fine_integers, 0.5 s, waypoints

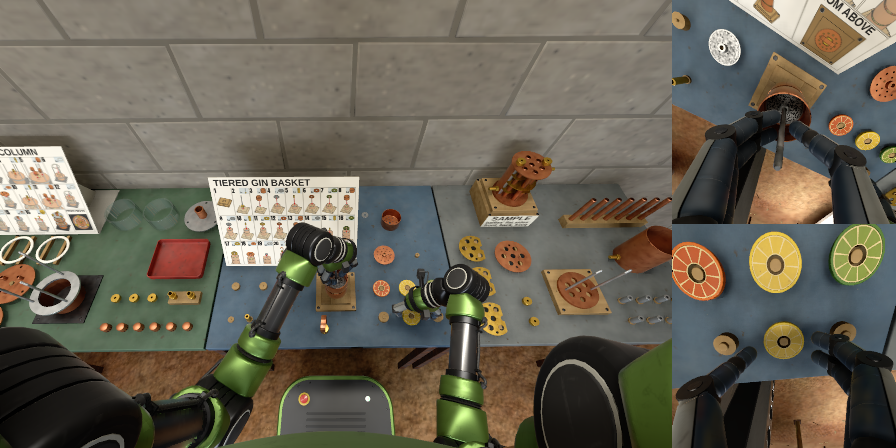R 341 -221 47, 0 -1 -100, 1 -100 1, 60, tips 0 -39 145, 12 38 147, -12 38 147. L 417 -4 141, -3 4 -100, 43 -90 -5, 10, tips 0 14 145, 12 -12 146, -12 -14 147. Base. Head 0 58. Camera 101 -1 912, 53 0 -85, 0 -100 0
34135,-22056,4680,31291,132,17,5958,0,-3895,14550,1152,3775,14673,-1151,3771,14682,41748,-362,14087,-30233,-6783,288,1035,0,1432,14482,1152,-1215,14591,-1152,-1411,14680,0,0,0,-8,10131

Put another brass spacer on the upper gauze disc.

34100,-22046,4697,31287,132,21,6014,0,-3886,14553,1151,3780,14678,-1152,3809,14685,36114,6860,13446,-30648,-4179,179,1813,0,1807,14582,1151,-1707,14689,-1151,-1741,14682,9,-10,-1,-11,10131
